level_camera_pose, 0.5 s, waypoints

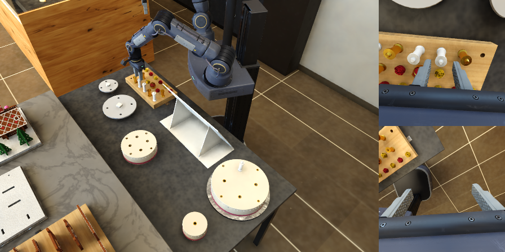R -274 843 1734, 0 100 0, -23 0 97, 110. L -307 1120 1400, 0 100 -1, -63 1 77, 39. Base. Camera 1235, 0 75 66, 100 0 0
R432711684500600500477500597110 L423780600500600499437501577039 B500500500

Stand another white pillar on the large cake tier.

R432711683500600500477500597110 L423788600500600500437500577039
